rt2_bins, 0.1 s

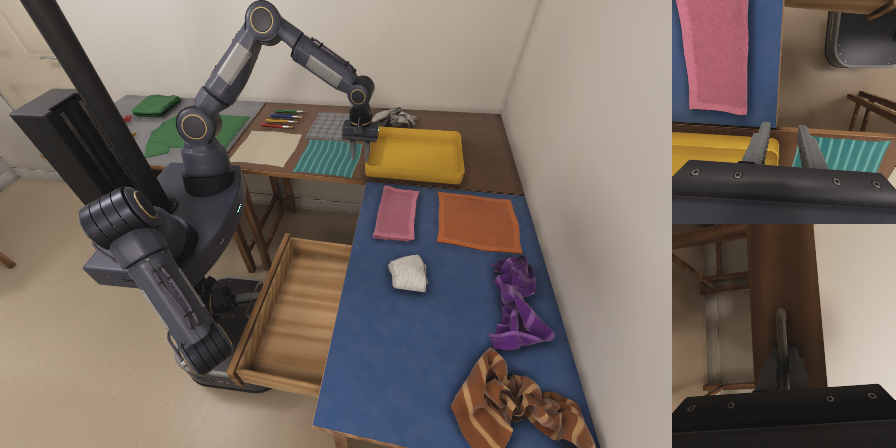R 249 -130 718, 94 33 -6, 6 1 100, 10. L 539 296 967, 0 0 -100, -100 9 1, 33. Base. Camera 608 -613 1589, -13 68 -72, 99 13 -5

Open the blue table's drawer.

0 128 128 128 128 128 128 253 128 128 128 128 128 128 178 123 128 128
